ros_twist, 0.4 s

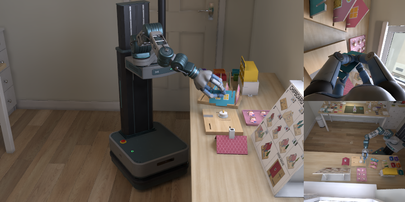R 778 6 123, 49 65 -58, 81 -9 57, 2, tips 0 -10 156, 11 0 156, 0 11 156, -12 0 156. Base. Camera 2066 -1106 856, -79 44 -42, 49 87 -2

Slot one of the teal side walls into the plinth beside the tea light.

twist: {linear: {x: 0.016, y: -0.003, z: -0.059}, angular: {x: 0.00, y: -0.01, z: 0.13}}
gripper: {position: 0.000}
thumb: {thumb_x: 0.000, thumb_y: 0.000, thumb_z: 0.000}
index: {index_x: 0.000, index_y: 0.000, index_z: 0.000}
middle: {middle_x: 0.000, middle_y: 0.000, middle_z: 0.000}
ring: {ring_x: 0.000, ring_y: 0.000, ring_z: 0.000}
cmd_vel: {linear: {x: 0.000, y: 0.000}, angular: {z: 0.000}}
